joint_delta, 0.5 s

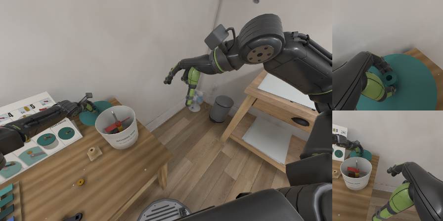R joints 97 65 -63 130 91 -70 60, 394 -135 395, 0 39 -92, 95 28 12, 96, tips 15 -12 123, 24 105 124, 6 106 125, -10 40 66, -22 39 59. L joints 80 35 -104 54 58 -26 78, 726 289 92, 27 -29 -92, -90 -42 -13, 28, tips 15 -26 124, 24 -69 125, 7 -68 125, -10 -43 56, -22 -42 51. Torso joints 472. Base. Camera 103 -21 622, 68 -18 -72, -25 -97 0

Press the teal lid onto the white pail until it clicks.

Rt500500500i499500500r500500500l500500500 L590543548536706420232485t503472490i498514496m499513495r500500500l500500500 B500500500
